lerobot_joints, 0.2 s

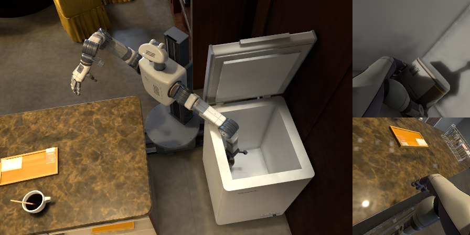R joints 150 10 -103 53 -66 97 -139, 518 -56 1032, 0 0 -100, 100 0 0, 96, tips 15 -12 123, 21 106 124, 4 106 125, -13 107 122, -28 104 102. L joints 140 95 122 83 -5 26 -48, -14 545 174, 32 5 -95, 66 70 26, 96, tips 16 10 124, 21 -104 125, 4 -103 126, -12 -100 122, -28 -102 103. Torso joints 417. Base. Camera 904 1062 2352, -36 -40 -84, -69 72 -5
{"right_j1.pos": 150.3, "right_j2.pos": 10.4, "right_j3.pos": -103.4, "right_j4.pos": 52.9, "right_j5.pos": -66.4, "right_j6.pos": 96.9, "right_j7.pos": -138.8, "right_grip.pos": 100, "right_thumb_x.pos": 14.9, "right_thumb_y.pos": -12.0, "right_thumb_z.pos": 123.1, "right_index_x.pos": 21.1, "right_index_y.pos": 105.6, "right_index_z.pos": 124.2, "right_middle_x.pos": 3.9, "right_middle_y.pos": 106.3, "right_middle_z.pos": 125.3, "right_ring_x.pos": -12.5, "right_ring_y.pos": 106.7, "right_ring_z.pos": 121.6, "right_little_x.pos": -28.1, "right_little_y.pos": 104.4, "right_little_z.pos": 102.2, "left_j1.pos": 140.3, "left_j2.pos": 95.1, "left_j3.pos": 122.0, "left_j4.pos": 82.7, "left_j5.pos": -4.8, "left_j6.pos": 25.8, "left_j7.pos": -48.0, "left_grip.pos": 100, "left_thumb_x.pos": 15.8, "left_thumb_y.pos": 10.0, "left_thumb_z.pos": 123.7, "left_index_x.pos": 20.6, "left_index_y.pos": -103.5, "left_index_z.pos": 124.9, "left_middle_x.pos": 3.9, "left_middle_y.pos": -102.9, "left_middle_z.pos": 125.6, "left_ring_x.pos": -12.1, "left_ring_y.pos": -100.5, "left_ring_z.pos": 121.9, "left_little_x.pos": -27.9, "left_little_y.pos": -101.9, "left_little_z.pos": 103.4, "t1.pos": 417.1, "forward.pos": 0.0, "left.pos": 0.0, "turn_left.pos": 0.0}

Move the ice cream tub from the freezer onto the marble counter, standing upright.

{"right_j1.pos": 150.3, "right_j2.pos": 10.5, "right_j3.pos": -103.4, "right_j4.pos": 53.1, "right_j5.pos": -66.4, "right_j6.pos": 96.8, "right_j7.pos": -138.7, "right_grip.pos": 100, "right_thumb_x.pos": 14.9, "right_thumb_y.pos": -12.0, "right_thumb_z.pos": 123.1, "right_index_x.pos": 21.1, "right_index_y.pos": 105.6, "right_index_z.pos": 124.3, "right_middle_x.pos": 3.9, "right_middle_y.pos": 106.3, "right_middle_z.pos": 125.3, "right_ring_x.pos": -12.6, "right_ring_y.pos": 106.7, "right_ring_z.pos": 121.6, "right_little_x.pos": -28.1, "right_little_y.pos": 104.3, "right_little_z.pos": 102.2, "left_j1.pos": 139.3, "left_j2.pos": 90.8, "left_j3.pos": 120.8, "left_j4.pos": 83.9, "left_j5.pos": -4.8, "left_j6.pos": 30.0, "left_j7.pos": -46.2, "left_grip.pos": 87, "left_thumb_x.pos": 14.3, "left_thumb_y.pos": -34.1, "left_thumb_z.pos": 125.7, "left_index_x.pos": 19.7, "left_index_y.pos": -79.2, "left_index_z.pos": 129.3, "left_middle_x.pos": 4.0, "left_middle_y.pos": -89.5, "left_middle_z.pos": 125.8, "left_ring_x.pos": -13.0, "left_ring_y.pos": -93.6, "left_ring_z.pos": 123.0, "left_little_x.pos": -28.0, "left_little_y.pos": -104.0, "left_little_z.pos": 101.9, "t1.pos": 417.3, "forward.pos": 0.0, "left.pos": 0.0, "turn_left.pos": 0.0}
